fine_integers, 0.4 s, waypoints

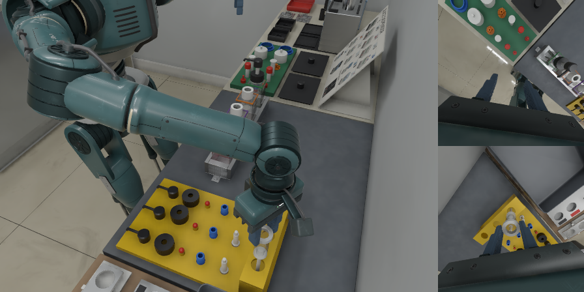R 575 -353 220, 0 0 -100, -51 -86 0, 35. L 239 419 316, 1 1 -100, 47 -89 0, 56. Base. Camera 629 -689 740, -28 68 -68, 92 39 0
57494,-35329,22009,-30265,8302,54,3483,23885,41850,31616,-30448,-7511,-142,5565,0,0,0

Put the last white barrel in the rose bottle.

53978,-29784,28356,-30273,8309,110,2883,23885,41842,31625,-30450,-7515,-145,5565,3,-33,-1
